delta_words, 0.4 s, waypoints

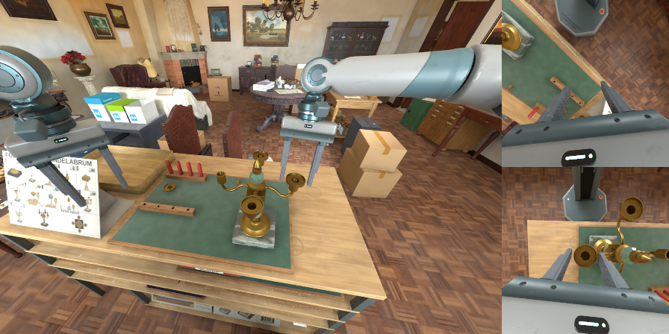R 130 317 365, -10 96 -25, -96 -2 28, 66. L -369 300 297, 1 100 0, -72 1 -69, 77. Base. Camera 1445, 0 60 80, 100 0 0

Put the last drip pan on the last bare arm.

R right 42 up 28 near 16 tipaway 2 tipright 1 L left 10 down 66 away 87 ccw 17 open 1 B500500500
